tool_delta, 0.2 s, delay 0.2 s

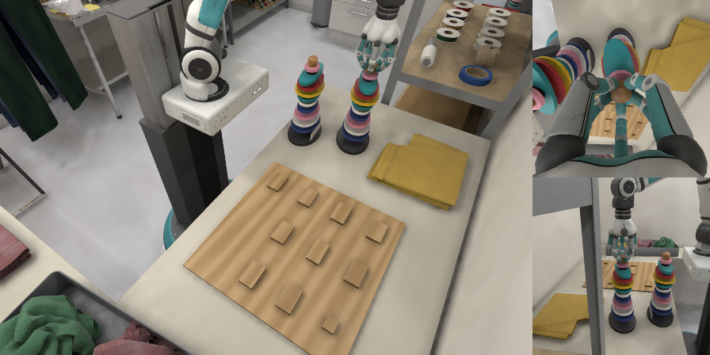R 333 526 919, 0 100 0, 22 0 -98, 26, tips 0 -21 146, 20 -6 147, 12 17 146, -12 17 146, -20 -7 147. Base. Camera 842, 0 76 65, 100 0 0

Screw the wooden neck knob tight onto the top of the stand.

R500500500500500596485t500510495i485505492m491488492r509488492l517504491 B500500500
